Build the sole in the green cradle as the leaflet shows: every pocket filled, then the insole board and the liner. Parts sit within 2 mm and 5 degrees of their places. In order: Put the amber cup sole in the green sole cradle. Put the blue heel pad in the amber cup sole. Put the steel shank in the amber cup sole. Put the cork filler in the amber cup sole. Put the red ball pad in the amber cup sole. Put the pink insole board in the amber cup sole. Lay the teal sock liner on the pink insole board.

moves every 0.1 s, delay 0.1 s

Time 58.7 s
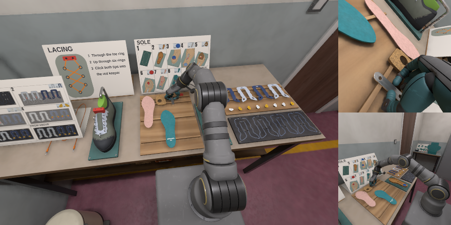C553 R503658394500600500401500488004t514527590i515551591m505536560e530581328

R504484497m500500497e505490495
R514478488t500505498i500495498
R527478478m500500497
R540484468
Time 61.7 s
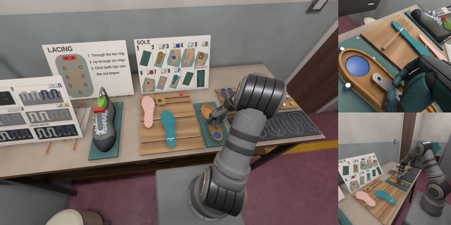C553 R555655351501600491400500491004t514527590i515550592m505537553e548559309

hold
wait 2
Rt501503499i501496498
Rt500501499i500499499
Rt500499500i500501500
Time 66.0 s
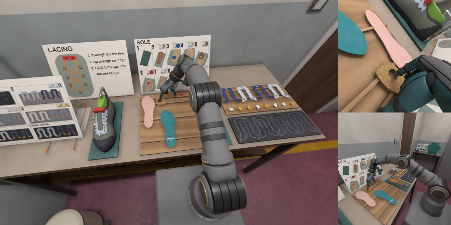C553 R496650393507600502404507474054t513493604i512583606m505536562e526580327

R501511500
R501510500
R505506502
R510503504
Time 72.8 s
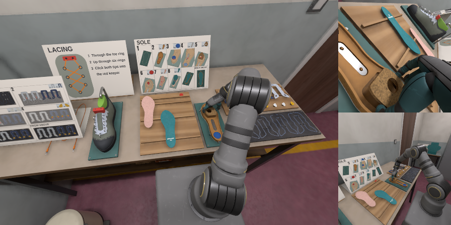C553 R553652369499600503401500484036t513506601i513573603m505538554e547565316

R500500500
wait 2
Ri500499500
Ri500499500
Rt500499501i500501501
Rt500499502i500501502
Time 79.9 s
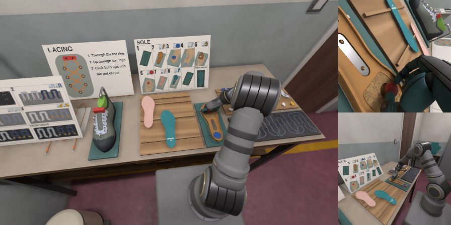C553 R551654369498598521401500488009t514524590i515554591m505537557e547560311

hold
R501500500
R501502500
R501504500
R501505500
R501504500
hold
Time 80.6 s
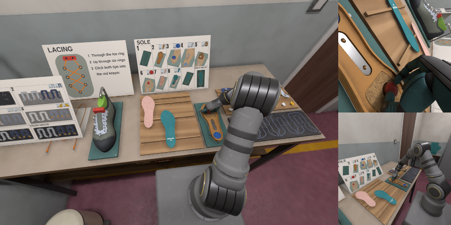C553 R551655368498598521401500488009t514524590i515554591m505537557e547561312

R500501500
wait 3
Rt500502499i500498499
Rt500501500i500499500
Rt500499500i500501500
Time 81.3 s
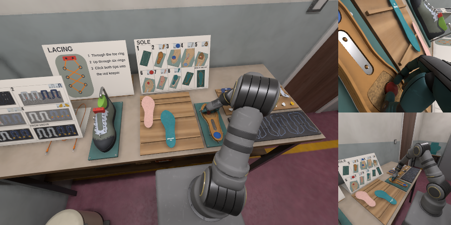C553 R551656368498598521401500488009t514524590i515554591m505537557e547561312

Rt500498500i500502500
Rt500497500i500503500
Rt500497500i500504500m500500501
Rm500499503
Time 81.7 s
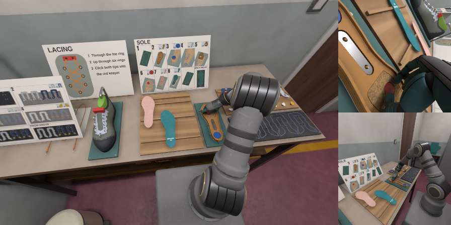C553 R551656368498598521401500488013t514521590i515556592m505537557e547561312

Rm500499504
Rm500500504
hold
hold
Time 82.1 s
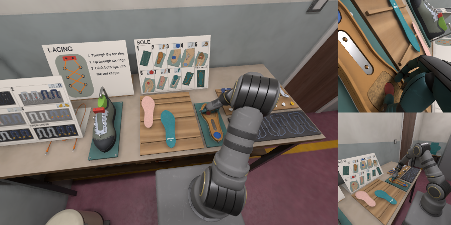C553 R551656368498598521401500488015t514520590i515559592m505537561e547561312

R499491500t499494500i499505500m500500501
R496482500t498489501i498511500
R481476501499500500500t498488503i498512503e492487486
R463476501497500500500t499492503
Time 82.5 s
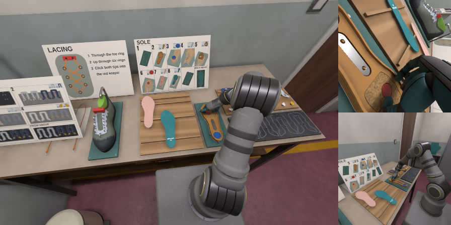C553 R551652368498598521401500488026t513513591i513566592m505537562e546559309

R446483501496500500500
R437491501495500499500
R433497501495501500500
R431500501495501500500
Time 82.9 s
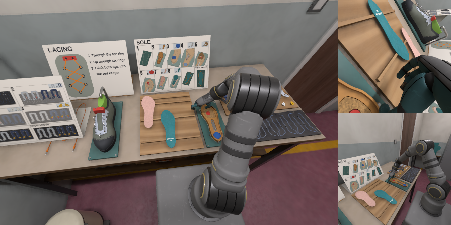C553 R533647369498599516401500488035t512507594i512572595m505537562e539555306

R431501501495501500500
R430501501494500500500
R431500502494500500500
R431500502495500500500
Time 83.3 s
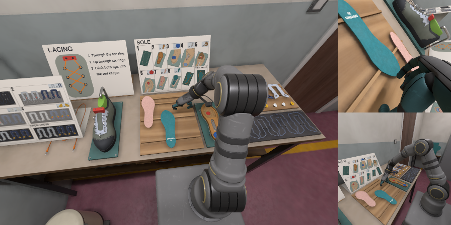C553 R509648369499600510401500489035t512507594i512572595m505537562e532556307

R431500501495500500500
R431501501495501500500
R434503501495501500500
R440506501496501500500
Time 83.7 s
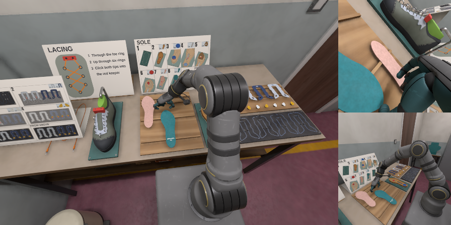C553 R486648369500600503401500490035t512507594i512572595m505537562e524559310

R455510501497500500500e485513512
R472513501
R487510500
hold
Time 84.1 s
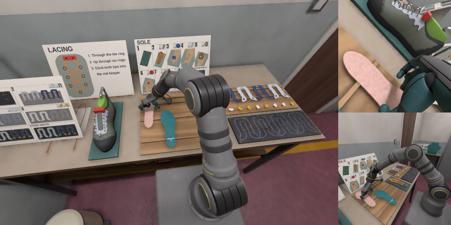C553 R471652369500600500401500490035t512507594i512572595m505537562e520563314

hold
R501500500
hold
hold
R501506500
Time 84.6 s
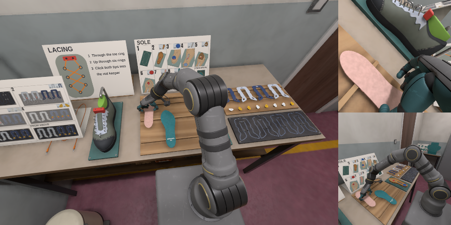C553 R471653369500600500401500490035t512507594i512572595m505537562e520563314

R501512500
R501515500
R501514501
R501510500
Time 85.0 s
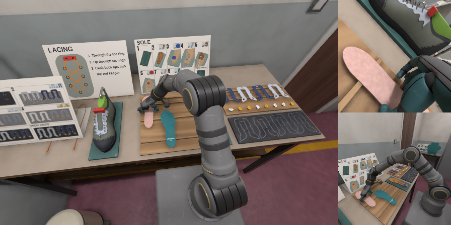C553 R471657369500600500400500490035t512507594i512572595m505537562e519565315

hold
R500501500
hold
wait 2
Rt501504497i501496497
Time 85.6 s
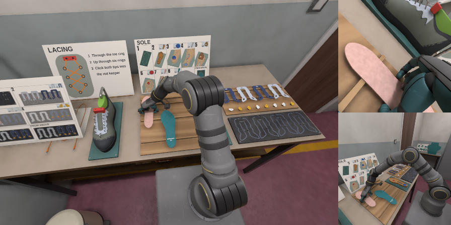C553 R471658369500600500400500490035t512507594i512571595m505537562e519566316

hold
Rt500504497i500496497
Rt500504499i500497499
Rt500506500i500495500
Rt500501500i500498500
Rt500502500
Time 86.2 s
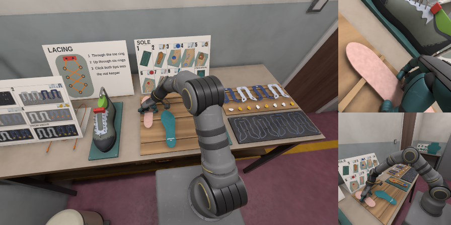C553 R471658369500600500400500490027t513512591i513566592m505537562e519566316

Rt500504499i500496499m500500498
R501496500m500500497
R502489500
R509480499m500500497
R521474496
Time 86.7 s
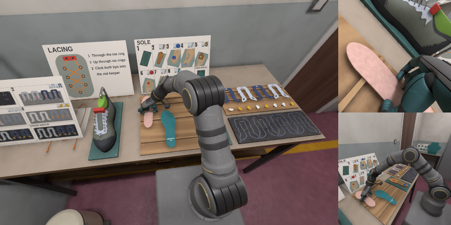C553 R471656369500600500401500490026t513513591i513566592m505537560e520564314

R537476493i501495499m500500497
R552484490
R561492488
R565497487
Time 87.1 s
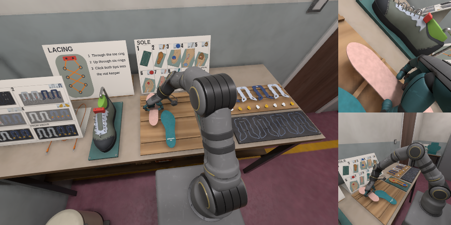C553 R484649367500600500400500490026t513513591i513566592m505537557e526558309

R567499486
R567500486500499500500
R567500486
R566500486
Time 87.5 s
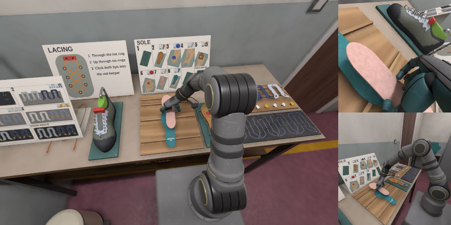C553 R506649362499600501401499490026t513513591i513566592m505537556e533555305

R566500487499499499500
R567500487
R566500487
R566500486e522503500
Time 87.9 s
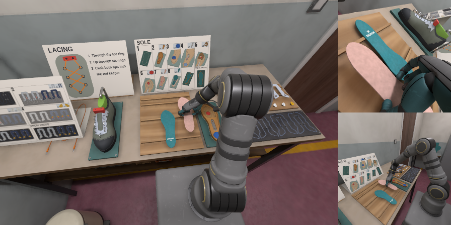C553 R528649358500600500401500489026t513513591i513566592m505537556e538554304

R563501487
R559502488
R547505491
R533508493
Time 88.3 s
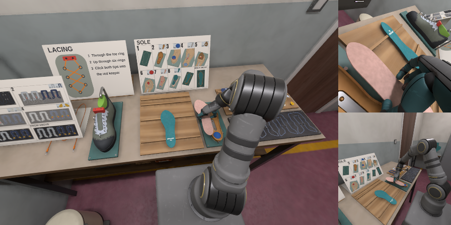C553 R549649353500600500401500489026t513513591i513566592m505537556e545556305

R519509497
hold
hold
hold
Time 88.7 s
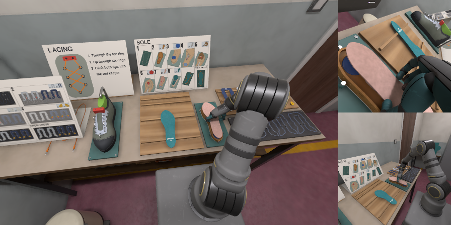C553 R555652352500600500401500489026t513513591i513566592m505537556e547557307

R500500500
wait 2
R501501500499500500500
R501502501498500500500
R501504501
R501506500
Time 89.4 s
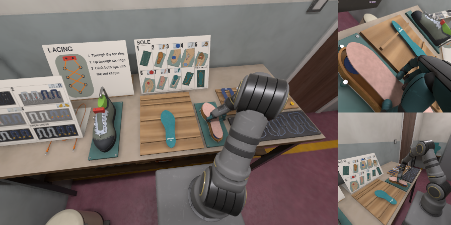C553 R556652352500600499401500489026t513513591i513566592m505537556e547558308

R500507500
R500507500
hold
hold
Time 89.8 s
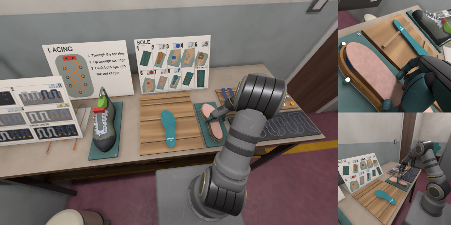C553 R556655352500600498401500489026t513513591i513566592m505537556e548559309

hold
hold
Rt500502500i500498499
Rt499500500i500499500
Rt499499500i500501500
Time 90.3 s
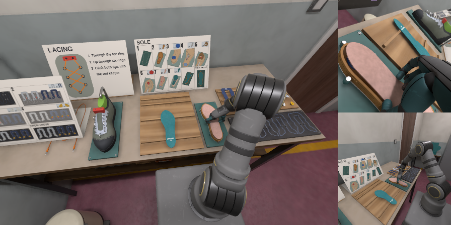C553 R556655352500600498401500489026t513513591i513566592m505537556e548559309

Rt499498500i500502500
Rt499497500i500503500
Rt501498500m500500502
Rm500500504
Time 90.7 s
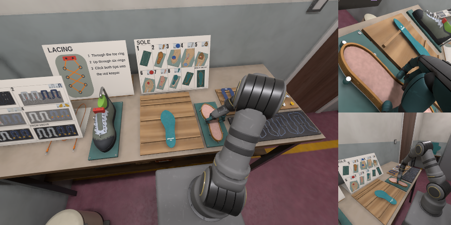C553 R556655352500600498401500489030t512510591i513569592m505537557e548559309

Rt501499500m500500504
Rm500500504
hold
hold
R499491500t501497503i500503503
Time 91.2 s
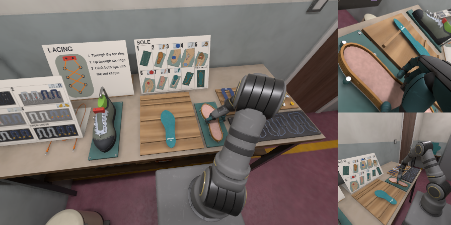C553 R556655352500600498401500489031t513509591i513569592m505537562e548559309

R495483499
R480478497i499502502
R462480494t500499500
R446487491t499500500
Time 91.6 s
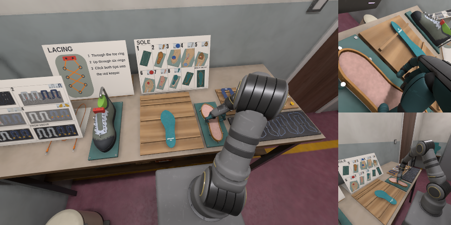C553 R552650351500600498401500489036t514506594i513572594m505537562e544555304

R438494490501499500500
R434498489
R432500489
R432501488
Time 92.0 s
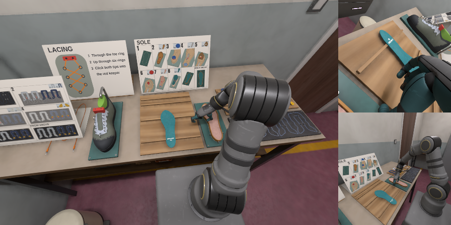C553 R531647348501600499401501488036t513506594i512572594m505537562e538550297

R433502488500500501500
R436503489
R442505490501500501500
R456509493
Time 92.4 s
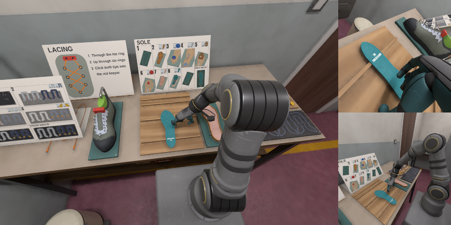C553 R509648344501600499401500488036t513506594i512572594m505537562e533549293

R472512496
R487511498
hold
hold
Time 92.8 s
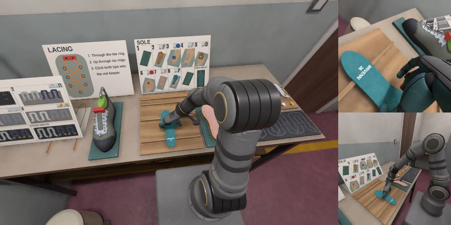C553 R499652343500600500401500488036t513506594i512572594m505537562e531549295

hold
hold
R501506501
R501512501
R501515501
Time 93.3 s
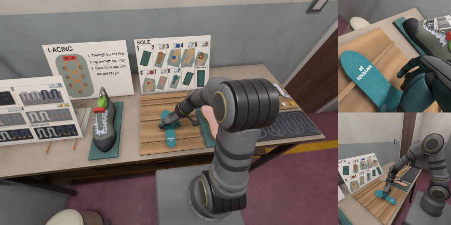C553 R499653343500600500401500488036t513506594i512572594m505537562e531550296

R501514501
R501509500
hold
hold
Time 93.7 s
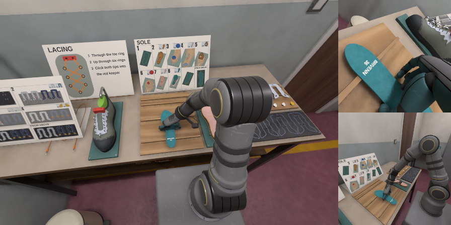C553 R499658343500600500401500488036t513506594i512572594m505537562e531551299

hold
Rt500502499i501497497
Rt500505497i501495497
hold
Rt500505498i500496499
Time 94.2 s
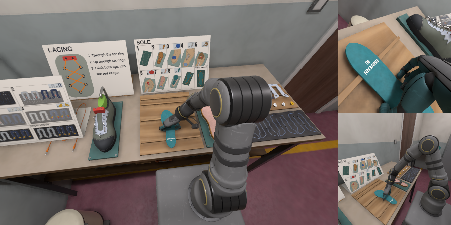C553 R499658343500600500401500488031t513509592i513568592m505537562e531551299

Rt500504499i500495500
Rt501505500
Rt500502500i500499500
Rt500504499i500496499m500500499
R500499501m500500497
R501492501t500505499i501496499
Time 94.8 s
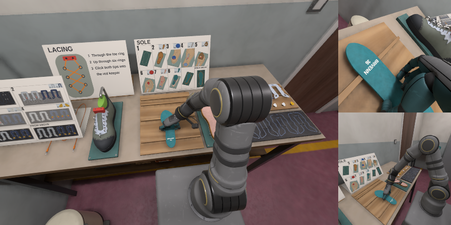C553 R499658343500600500401500488027t513512591i513566592m505537561e531551299

R504484501t500505499i501495499m500500497
R518477503t500506499i501494498m500500497
R534475506i501493498
R551481509
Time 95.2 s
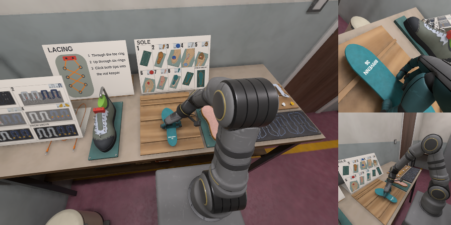C553 R504651344500600501401500488027t513512591i513566592m505537557e532549295

R562490510t501507498m500500497
R568496511
R570499511
R571500512m500501498
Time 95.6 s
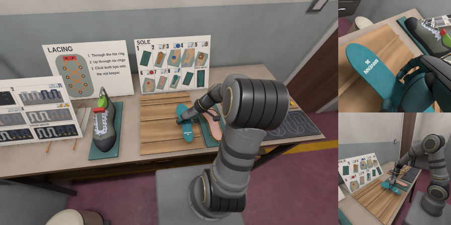C553 R526649347500600500401500488026t514513591i513567592m505537554e537550297

R570501512
R566502511
R560503509e522514518
R544507507t499506499i501492498
